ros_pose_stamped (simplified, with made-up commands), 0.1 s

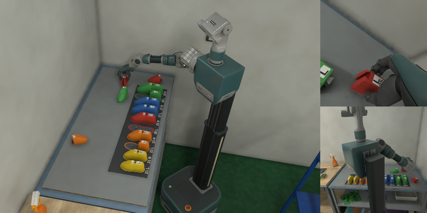R 168 -720 75, 0 0 -100, 64 -77 0, 32, tips 15 23 124, 24 70 126, 7 70 125, -10 40 61, -21 40 55. Base. Camera 1102 864 1519, -46 -57 -68, -81 58 7
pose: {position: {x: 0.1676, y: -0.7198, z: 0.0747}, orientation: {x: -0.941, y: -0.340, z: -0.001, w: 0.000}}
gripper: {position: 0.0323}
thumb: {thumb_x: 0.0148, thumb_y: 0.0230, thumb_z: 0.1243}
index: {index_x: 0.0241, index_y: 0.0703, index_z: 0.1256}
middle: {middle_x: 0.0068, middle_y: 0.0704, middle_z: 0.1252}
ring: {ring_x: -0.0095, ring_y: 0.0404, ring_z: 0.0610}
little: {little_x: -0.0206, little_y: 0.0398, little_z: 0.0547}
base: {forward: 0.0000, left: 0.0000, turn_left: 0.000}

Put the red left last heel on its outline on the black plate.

pose: {position: {x: 0.1651, y: -0.7156, z: 0.1216}, orientation: {x: -0.947, y: -0.321, z: 0.000, w: -0.002}}
gripper: {position: 0.0176}
thumb: {thumb_x: 0.0189, thumb_y: 0.0576, thumb_z: 0.1113}
index: {index_x: 0.0212, index_y: 0.0494, index_z: 0.1194}
middle: {middle_x: 0.0061, middle_y: 0.0534, middle_z: 0.1190}
ring: {ring_x: -0.0095, ring_y: 0.0404, ring_z: 0.0587}
little: {little_x: -0.0206, little_y: 0.0397, little_z: 0.0529}
base: {forward: -0.0001, left: -0.0001, turn_left: 0.000}
